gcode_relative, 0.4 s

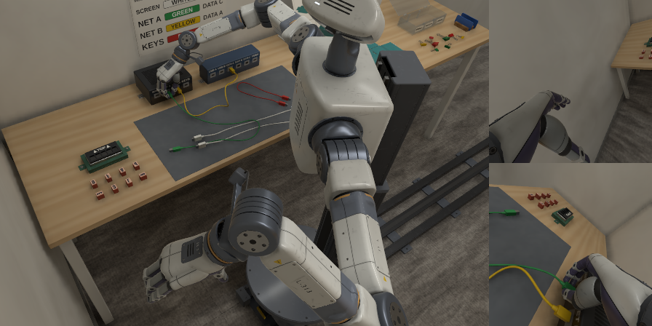R 528 -483 48, 4 4 -100, 83 55 5, 8, tips 16 36 124, 24 59 125, 7 59 125, -10 43 56, -22 42 51. L 396 483 429, 0 0 -100, -100 0 0, 96, tips 15 12 123, 21 -106 124, 4 -106 125, -13 -107 122, -28 -104 102. Base. Camera 344 806 1097, -7 -66 -75, -100 5 4

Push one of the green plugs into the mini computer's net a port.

T1 G91 G1 X3.4 Y-10.0 Z0.4 A-0.2 B0.2 C1.3 S0.0
